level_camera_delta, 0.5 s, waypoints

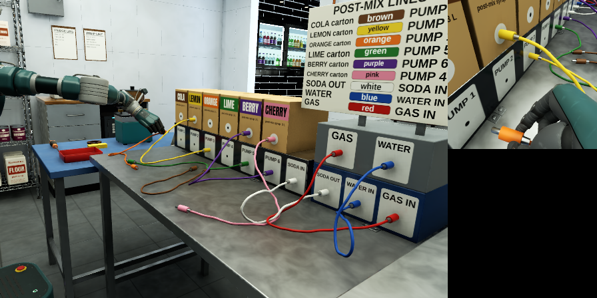R -292 279 1516, 40 80 44, 73 0 -68, 3, tips 17 35 124, 15 60 126, 7 45 62, -10 43 56, -22 41 51. Base. Camera 1195, 1 23 97, 100 -3 0

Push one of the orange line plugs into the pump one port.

R544540532499522500497t502524490i505474489m500500500r500500500l501499501 B500500500
